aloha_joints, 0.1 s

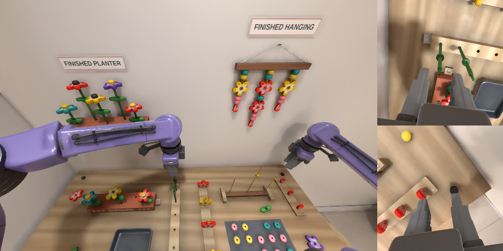R joints 118 101 66 93 -53 -111 -20, 394 -585 119, 7 10 -99, 76 -65 -1, 30. L joints 120 14 73 97 -34 -94 3, 432 -28 207, 1 0 -100, -98 19 -1, 30. Torso joints 713. Base. Camera 135 -20 643, 78 -18 -60, -22 -97 0
[2.095, 0.241, 1.280, 1.688, -0.586, -1.646, 0.058, 0.32, 2.055, 1.756, 1.161, 1.622, -0.924, -1.930, -0.347, 0.31, 0.713, 0.000, 0.000, 0.000]

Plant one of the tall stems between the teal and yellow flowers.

[2.095, 0.241, 1.279, 1.688, -0.585, -1.647, 0.058, 0.32, 2.011, 1.729, 1.023, 1.514, -1.036, -1.635, -0.385, 0.31, 0.713, 0.000, 0.000, 0.000]
